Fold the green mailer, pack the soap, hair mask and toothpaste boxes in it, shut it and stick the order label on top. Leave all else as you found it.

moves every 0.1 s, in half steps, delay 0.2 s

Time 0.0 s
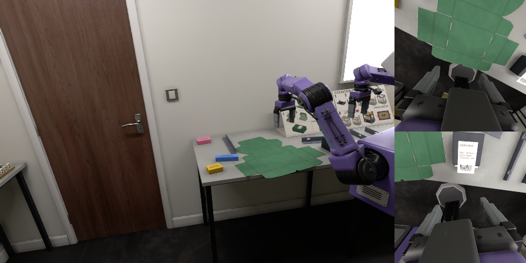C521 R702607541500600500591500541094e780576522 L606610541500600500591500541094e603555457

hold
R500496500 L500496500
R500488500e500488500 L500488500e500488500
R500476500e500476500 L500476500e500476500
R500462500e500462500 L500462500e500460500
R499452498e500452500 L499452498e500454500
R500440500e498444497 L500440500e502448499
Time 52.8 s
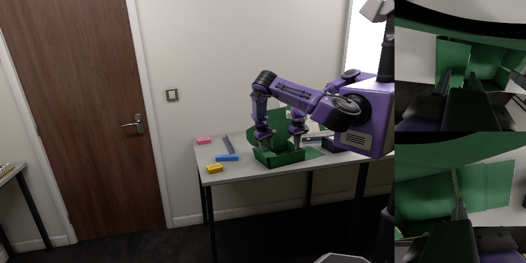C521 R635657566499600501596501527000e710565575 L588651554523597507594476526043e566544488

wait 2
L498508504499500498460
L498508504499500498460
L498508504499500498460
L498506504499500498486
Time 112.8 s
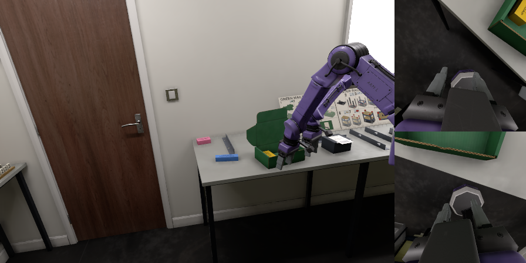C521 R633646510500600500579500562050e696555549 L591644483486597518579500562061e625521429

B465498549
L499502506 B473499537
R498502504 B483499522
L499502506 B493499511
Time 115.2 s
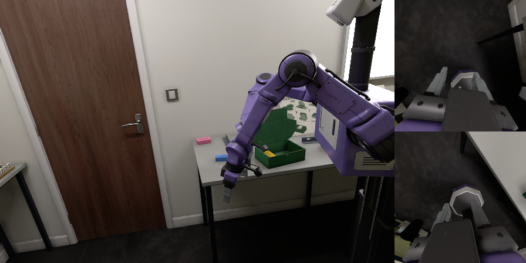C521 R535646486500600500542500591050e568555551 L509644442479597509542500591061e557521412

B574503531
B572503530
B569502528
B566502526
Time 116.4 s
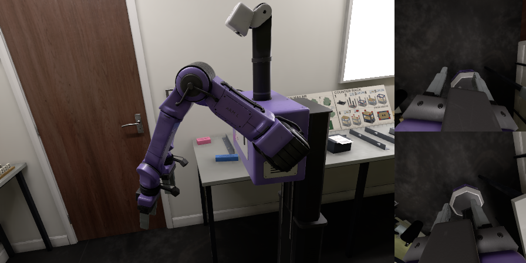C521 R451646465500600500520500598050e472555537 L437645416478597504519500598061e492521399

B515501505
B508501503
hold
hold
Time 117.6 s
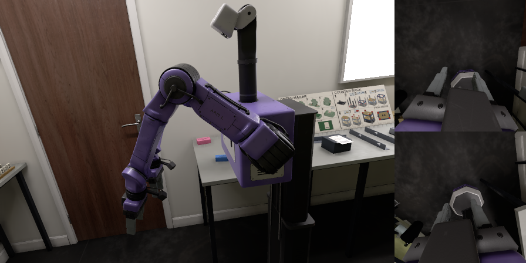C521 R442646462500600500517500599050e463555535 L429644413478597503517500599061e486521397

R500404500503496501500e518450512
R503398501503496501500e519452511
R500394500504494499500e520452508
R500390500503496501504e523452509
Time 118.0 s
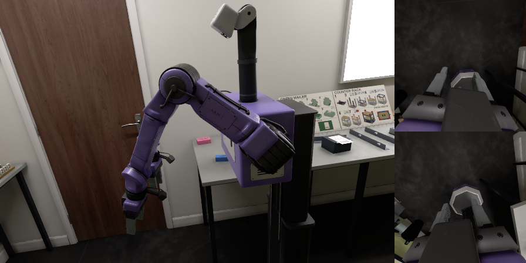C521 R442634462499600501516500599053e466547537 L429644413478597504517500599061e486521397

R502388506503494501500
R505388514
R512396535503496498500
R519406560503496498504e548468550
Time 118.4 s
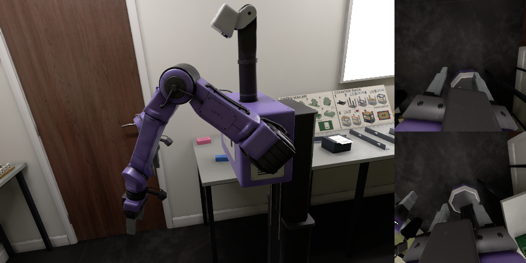C521 R442614463498600502513498599057e471538539 L429644413478597504517500599061e486521397

R527432586504496499500e558490575
R531458607503496501500e566510591
R536482621504496499500e574528599
R537494627503494498503
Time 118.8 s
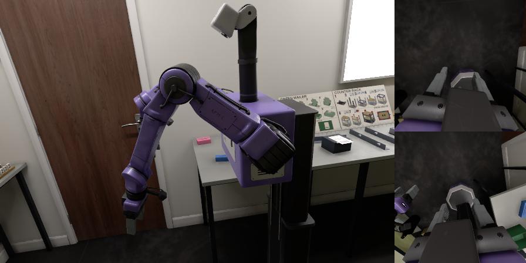C521 R446599473498600503510497599061e481535551 L429644413478597504517500599061e486521397

R540500627
R540502627504496499500
R541502629504496499500
R541502632504496499504
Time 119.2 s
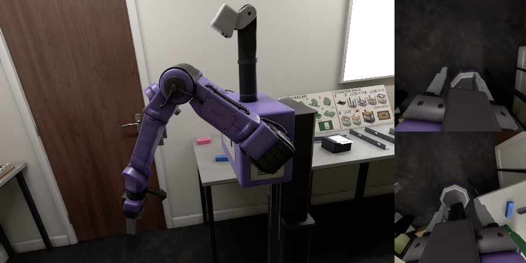C521 R452597495498600504507496600064e497544568 L429644413478597504517500599061e486521397

R541502632503496498500
R540504635504496499500
R540504635506496498500
R540504635506496498503e598610509
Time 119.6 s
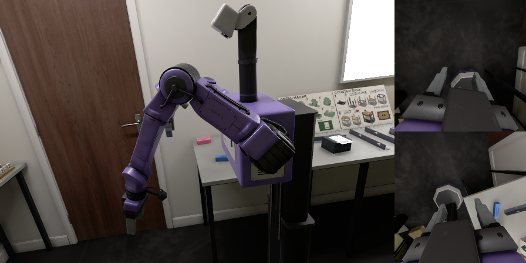C521 R459597516498600505505495600068e511558578 L430644413478597504517500599061e486521397

R540502635506496498500e604574500
R541502636506496498500e609538494
R542500638506496498500e609518489
R543500640e601504485
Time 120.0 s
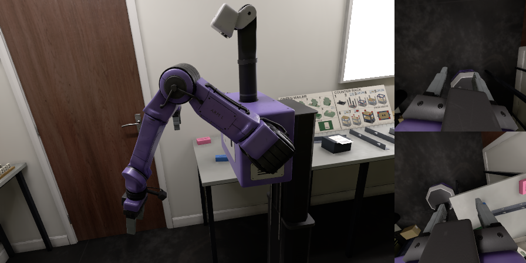C521 R466597539498600506502494600071e528579580 L429644413478597504517500599061e486521397

R543502640506496498500e594500482
R543502640e579496481
R544502637506496498500e564496481
R544500637e549496484
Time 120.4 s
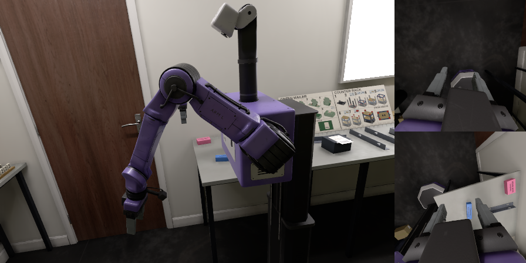C521 R473597563497600508499492600071e546582578 L430644413478597504517500599061e486521397

R544500637504496499500e539498486
R542500638504496499500e525496490
R541502636504496499500e516494494
R542502633506496498500e511488498
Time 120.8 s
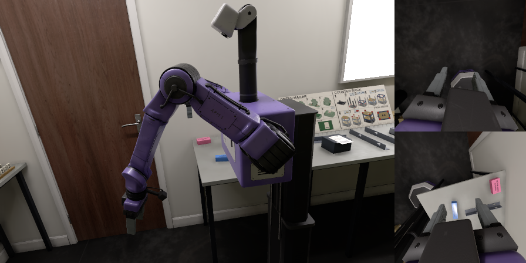C521 R481597587497599510496490599071e556581575 L429644413478597504517500599061e486521397

R541502632e499486503
R542500631504496499500e496482505
R540502630504496499500e487482509
R540508627504496499500
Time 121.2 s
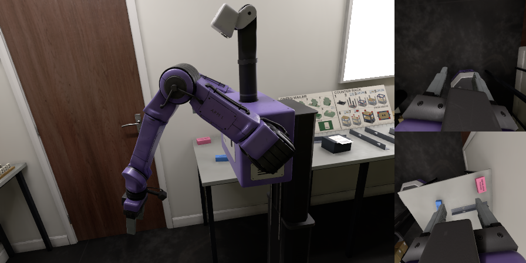C521 R488598610497599511493489599071e558580574 L429644413478597504517500599061e486521397

R538524621506496498500
R535546609506496498500
R525576584506496498500
R518598558506496498500
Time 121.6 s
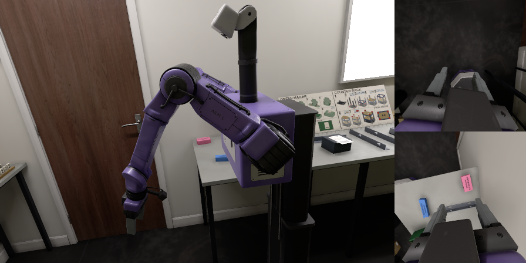C521 R495600635497599512490488599071e553580576 L430644413478597504517500599061e487521397

R510612532506496498500e501550487
R506616516504496499500e508550483
R502616506504496499500e509548482
R502614503504496499500e510542483
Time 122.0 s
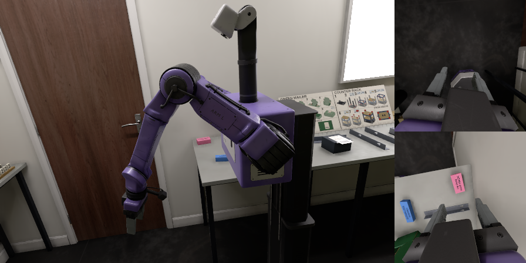C521 R498617645497599514488486598071e551588575 L429644413478597503517500599061e486521397

R499608503504496499500e505536487
R501604504503496501500e503532486
R500598507503496501500e496528491
R498588508e493522493
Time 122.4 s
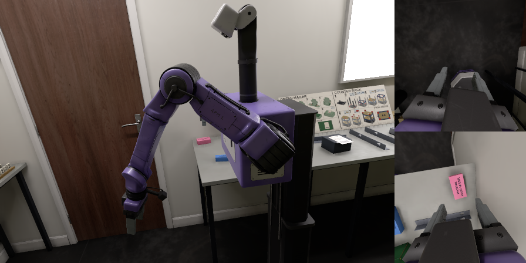C521 R498637646498599516485484598071e553594572 L429644413478597503517500599061e486521397

R499560506e492516496
R499532503
R501510502
hold
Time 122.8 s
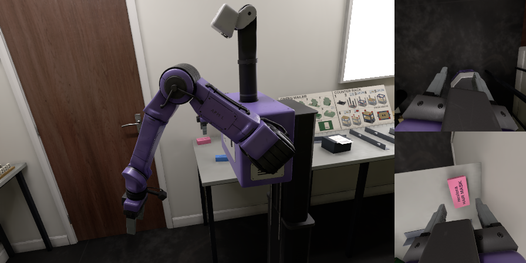C521 R498651647497599517484483597071e551598571 L429644413478597503517500599061e486521397

hold
hold
hold
hold
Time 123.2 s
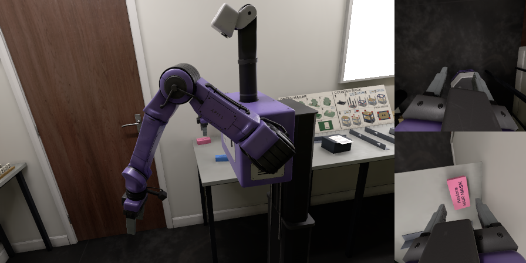C521 R498652647497598517484483597071e551598571 L429644413478597503517500599061e486521397

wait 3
R497518499
R494538499
R492558503500498500500
R493566507e480516499
R494566509e476518500
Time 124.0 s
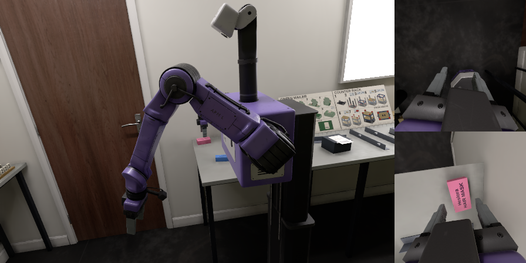C521 R497657647497599517484483597071e550598571 L430644413478597504517500599061e486521397

R496558508e477516498
R499536506
hold
hold
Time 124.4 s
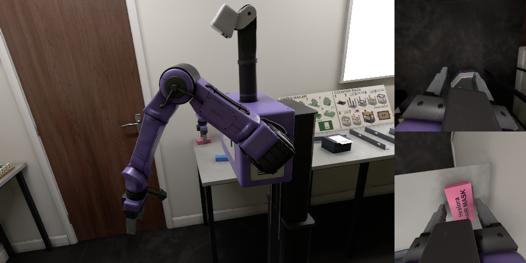C521 R497668649497599517483483597071e546601571 L429644413478597503517500599061e487521397

R502500499500500500497
hold
hold
R500500500500500500497
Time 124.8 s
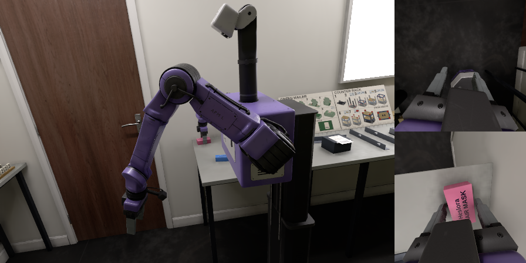C521 R497668649497599517483483597068e546601571 L429644413478597503517500599061e486521397

hold
R500498500500500500497
hold
R500498500500500500497
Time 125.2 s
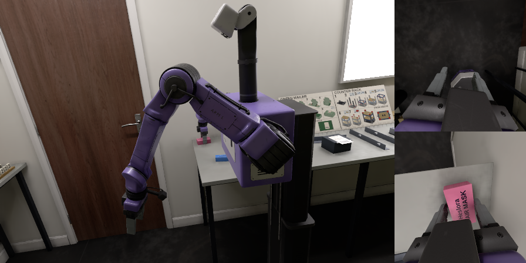C521 R497668649497599517483483597062e546601571 L429644413478597503517500599061e486521397

hold
R500500500500500500497
hold
R499500498500500500497
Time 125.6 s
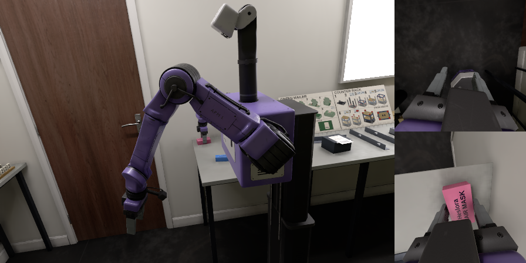C521 R497668649497599517483483597057e546601571 L429644413478597503517500599061e486521397

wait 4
R501468494 L526494475499496496500
R503434491e524486500 L556486450502490492500
R504402488500496500500e531482499 L581480426502486489500
R505392487500490500500e526482499 L591478417501486487500
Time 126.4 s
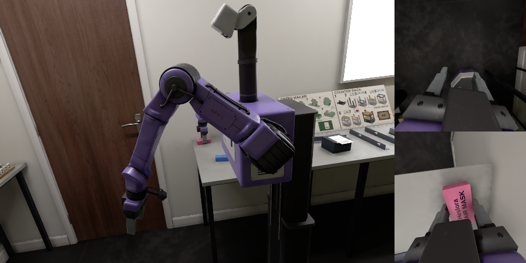C521 R497666648497599517483483597056e548600571 L431644411479598503516500599061e488519395

R504388488499486498500e518476505 L597478411500486486500
R502388492499484498500e511472509 L598476410500486486500
R499386496498484497500e503468512 L598476410498486487500
R498382497499484498500e497468514 L600476408498486487500
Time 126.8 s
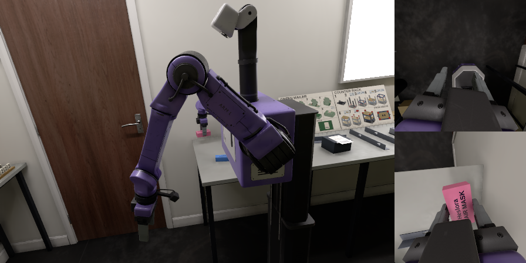C521 R498647646496599517477483596056e552596572 L447640396486599502507499600061e496511385

R498376494499482498500e494464516 L598476410498486487500
R497376488499482498500e494462516 L596476413498486487500
R490382468499482498500e501464512 L589478421498486487500
R482394445499484498500e509470506 L577482431498486487500
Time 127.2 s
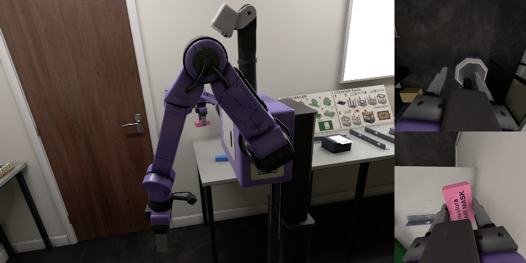C521 R497626646496599515468484593056e552590574 L465635381493600501499499600061e507505376

R472422415497484499500 L552488453
R463450392497484499500 L527494472
R458476377496484498500
R456490370496484498500
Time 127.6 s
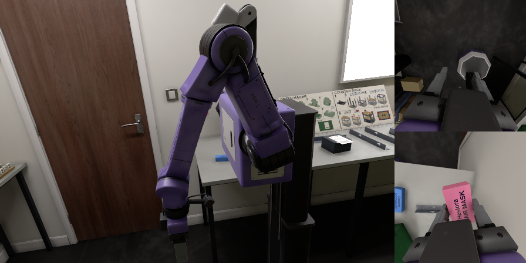C521 R494609635494599514458485590056e555586574 L477633370499600501491499600061e514502371

R457500368496482498500e529490490
R457502365497482499500e523490492
R459502364497482499500e514490495
R458500362497484499500e506484501
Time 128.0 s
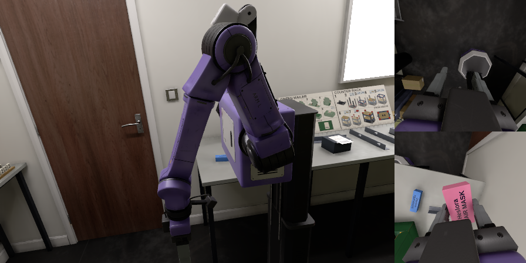C521 R486607613494599513449486585056e561583572 L477632369500600500491500600061e515502371

R458502362497484499500e494482506
R456502363497484499500e483480511
R457502365497484499500
R457500365494484499500
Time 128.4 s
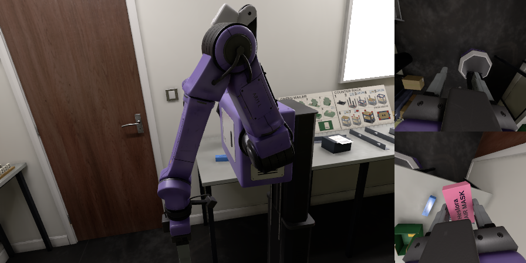C521 R480607592493599513442486580056e561581572 L477632369500600500491500600061e514502371

R457500365496482501500
R457500365497482499500
R458500367497482499500
R458500367497484499500
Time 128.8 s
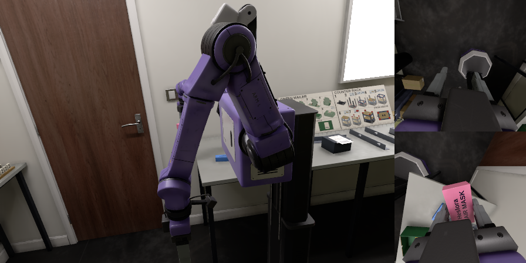C521 R472607568493599511434487574056e556577576 L477632369500600500491500600061e514502371

R458500369497484499500
R459502371497484499500
R460500373497484499500
R461500374496482501500
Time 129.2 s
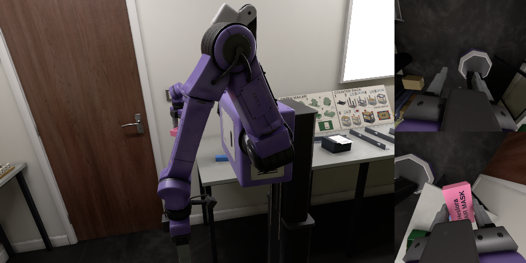C521 R464607543492599510426488566056e535570581 L477632369500600500491500600061e514502371

R463500378497482502500 L502500499
R463500380498484501500
R463500385498484501500
R463498388498484501500
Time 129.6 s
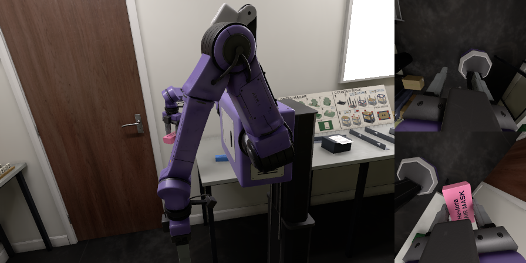C521 R457607521491599508419488558056e513566579 L477632369500600500491500600061e514502371

R465500391497482499500
R467502394498484501500
R470508402498484501500e410494445
R473512414498486501500e423498443
